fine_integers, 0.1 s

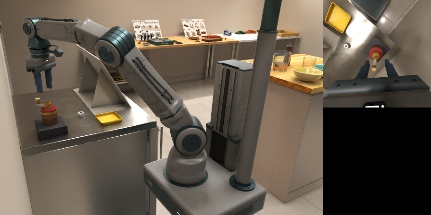R 429 -439 196, 0 0 -100, 76 66 0, 44. Base. Camera 613 666 552, -51 -77 -38, -84 54 3
42851,-43907,19645,-13039,-28574,54,4402,0,0,0

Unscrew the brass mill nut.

42872,-44241,19210,-13975,-28227,18,4402,-3,0,0
